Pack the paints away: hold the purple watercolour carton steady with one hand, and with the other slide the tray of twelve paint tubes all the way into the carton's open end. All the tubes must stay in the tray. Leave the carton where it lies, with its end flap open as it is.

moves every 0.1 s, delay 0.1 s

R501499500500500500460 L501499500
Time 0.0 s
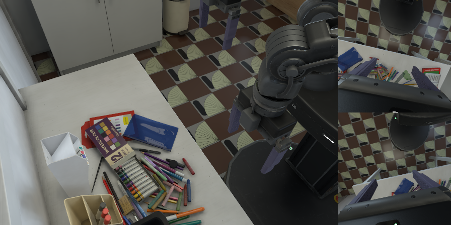C550 R532611422500600500547500412110e611527449 L546629338500600500547500412110e625534327

R493500497499499501460 L495500500500499502500
R481502493498497503460 L486501501500499505500
R468505488496496504500 L477502501501498507500
R459508484495494505460 L470504502501497510500
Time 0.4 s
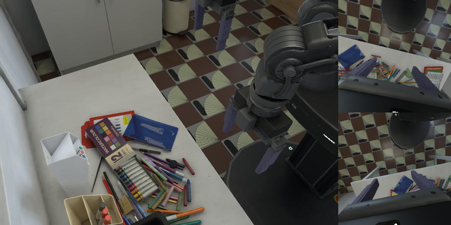C550 R526612420498600498550499413097e607527450 L541629339495600500548502412110e624534327

R454511482495494506460 L466506502501496511500
R454512482494494507460 L466507502501496511500
R454514482494493507460 L466508501501496512500
R455516483494493507460 L467508502501497512500
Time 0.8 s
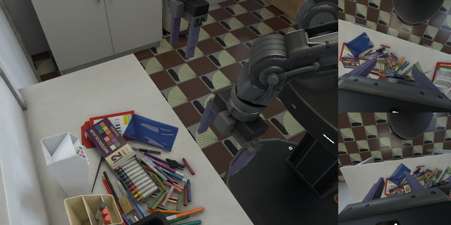C550 R506617412491599489558496418061e590530454 L526633339480598501552511415110e619537328

R456517483494494507460 L467509501501497512500
R456518483494494508460 L468510501501496512500
R457520483495493508462 L469511501501496512500
R458521483495493507500 L469511501501497512500
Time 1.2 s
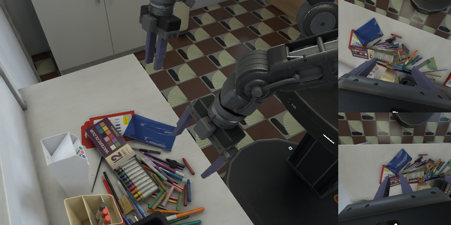C550 R486626405483596479566495425025e573538456 L511637340464593501554522418110e614540329

R459522483494494507500e465527503 L469512501501496512500
R460523484494494507500 L470513501501496512500
R460524485494494507500 L471513501501497512500
R461525484494493508500 L472513501501497512500
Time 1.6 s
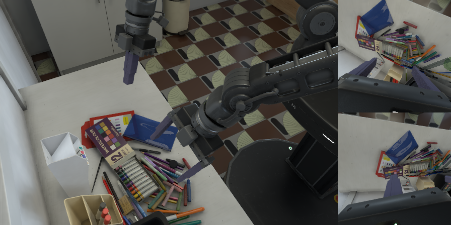C550 R468636398478593470573495432000e557549457 L497643341449586500554532422110e607544332

R463526485494493508500 L473514500501496512500
R465526486494494507500 L475515501501496512500
R467527486494494507500 L476515501501496512500
R470528486495494507500 L477515500501496512500
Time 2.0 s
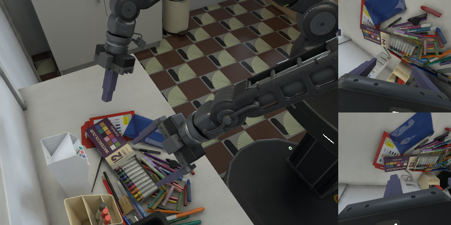C550 R451649391473587459580497441000e545565455 L485650341435576498552542425110e600549338

R476525490496495506500 L482513500501497510500
R485518493496496505500 L489510500501498508500
R493509496497498504500 L495504499500498505500
R498502499499499502500
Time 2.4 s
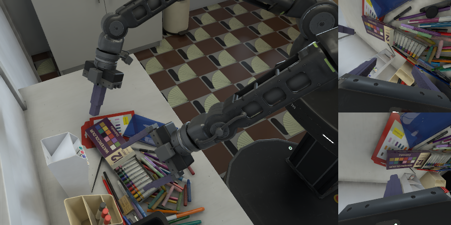C550 R442659387470582452585499447000e537579453 L478656341426567496549550428110e594556348

L501499500500500501500
hold
hold
hold
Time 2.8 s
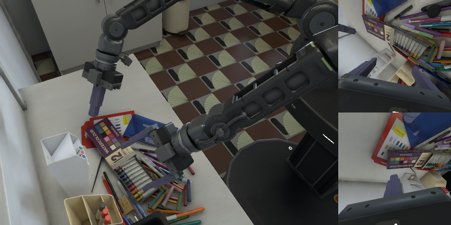C550 R441659387470582451585500447000e537580453 L477656341425566496548550428110e593556350

L502499499
R503498499 L503498499
hold
R502498500
hold
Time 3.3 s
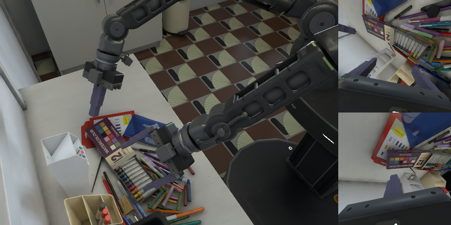C550 R442659387470582451585500447000e537580453 L478656341425566496548550428110e594556350

hold
R503511498 L503511499
R504524497 L505523498
R505530498 L505527497
R504527499 L504525497
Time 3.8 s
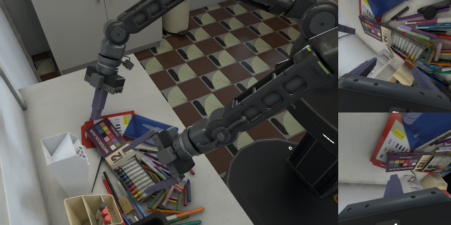C550 R442664387470582451585500447000e536582453 L478661341425566496548550428110e592558351

R503520499 L503520498
R502513499 L502515499
R501508500 L501511500
R501506500 L501508500
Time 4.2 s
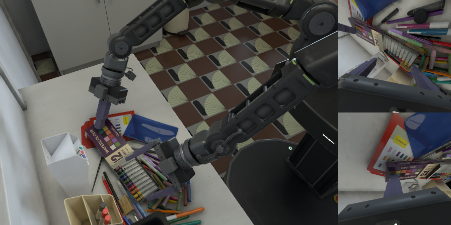C550 R443674386470582451585500447000e535587453 L479670340425566496548550428110e588564353

R501504500 L501503500
hold
hold
hold
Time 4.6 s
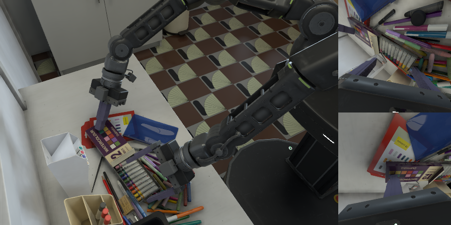C550 R443676386470582451585500447000e535588453 L479673340425566496548550428110e587566353

L499499502
L497499506
L493499510
L490499514
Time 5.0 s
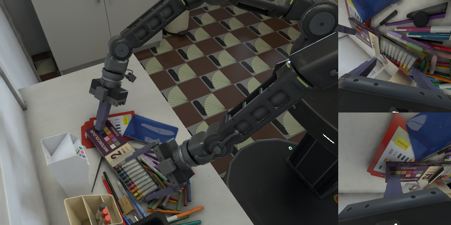C550 R443676386470582451585500447000e535588453 L478673342425566496548550428110e587566354

L488499517500500500500
L487499519
L486498519
L486497520
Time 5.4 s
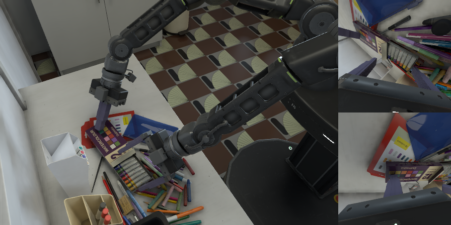C550 R443676386470582451585500447000e535588453 L472673349426567496549550428110e586570358

L486497520
L486498519
L486498518
L486498519
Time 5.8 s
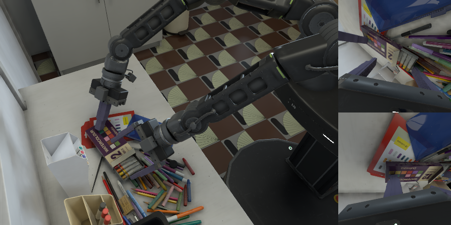C550 R443676386470582451585500447000e535588453 L465672358426567495549549428110e584575362

L488498518
L490499515
L492499511
L494499508
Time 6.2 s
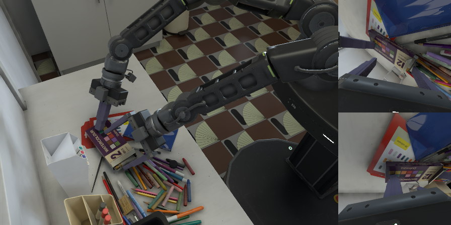C550 R443676386470582451585500447000e535588453 L460672365426567496549550428110e583582365

L496499506
L498499504
L499499502
hold
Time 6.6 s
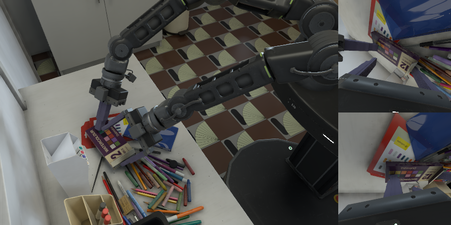C550 R443676386470582451585500447000e535588453 L458672367426567495549550428110e582585366

hold
hold
R502499500 L504498497
R502497500 L507497493
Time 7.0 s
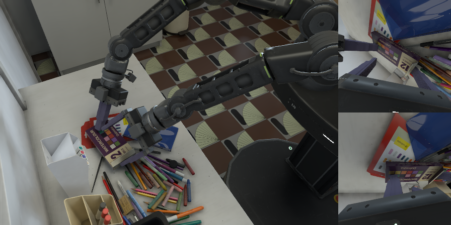C550 R443676386470582451585500447000e535588453 L458672368426567496549550428110e582585366

R502493500 L510493489
R502487499500500501540 L512487487
R505476500500500501540 L516477485
R509466502500500500540e508479508 L521469483
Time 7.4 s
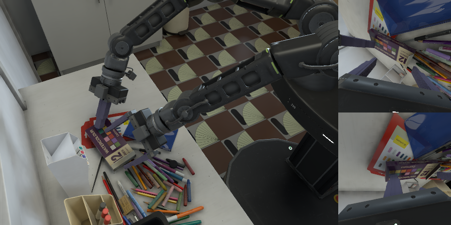C550 R443672386469582451585500447000e535586454 L462668363425566496548550428110e584578365

R514461503500500500540e511475511 L526464484
R518463504500500500540 L527465485
R518469504500500500540 L523471488
R515477503500500500540 L518479492
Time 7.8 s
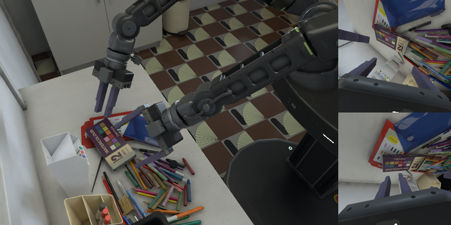C550 R450656388469582451585501447031e541574458 L473653356425566496548550428110e592561361

R509488501500500499540 L510489496
R503496500500500499540
R501499499500500500540 L501500499
R501499499500500500540
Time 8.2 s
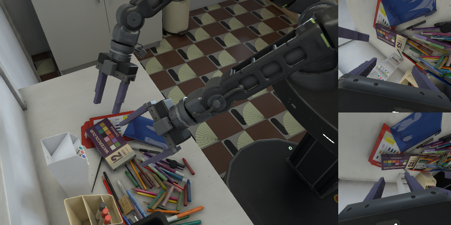C550 R452652389469582451585500447067e544569460 L476649355425566496548550428110e596555359

R501498500500500500539
hold
hold
hold
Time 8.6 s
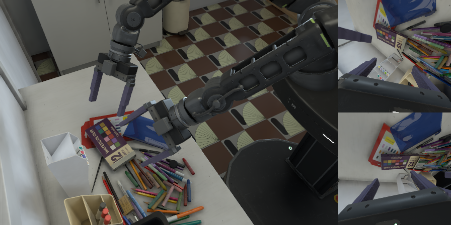C550 R452652389469582451585500447103e544569460 L476649355425566496548550428110e596555360

R502499500
hold
hold
hold
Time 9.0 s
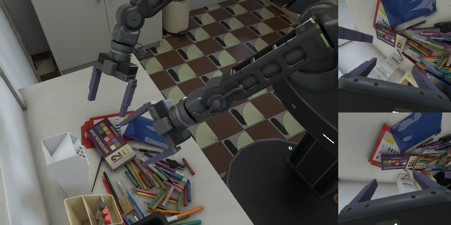C550 R452652389469582451584500447110e544569460 L476649355425566496549550428110e596555360

hold
hold
hold
hold
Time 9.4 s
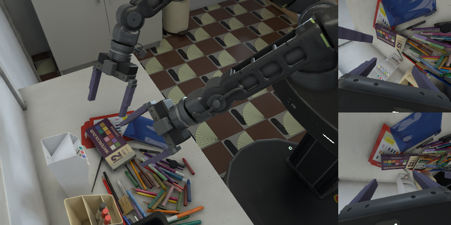C550 R452652389469582451585500447110e544569460 L476649355425566496549550428110e596555360

hold
hold
hold
hold
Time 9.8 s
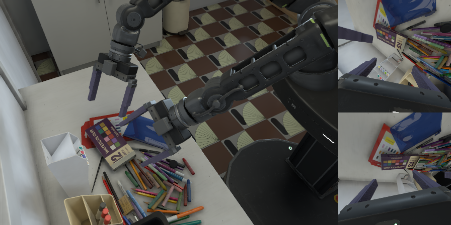C550 R452652389469582451585500447110e544569460 L476649355425566496549550428110e596555360

done
